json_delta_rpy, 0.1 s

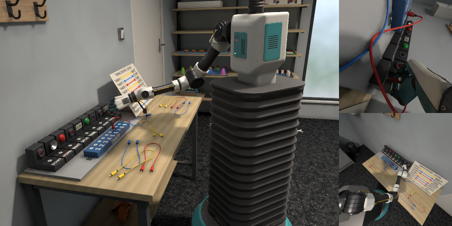R 549 -577 790, 60 -68 -42, 77 63 7, 0, tips 16 36 106, 19 57 108, 6 45 63, -10 43 56, -22 42 51. Base. Camera 878 947 1307, -40 -85 -34, -90 44 -3

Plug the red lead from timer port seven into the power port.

{"arm": {"position": {"x": -0.8, "y": 0.6, "z": -1.4}}}
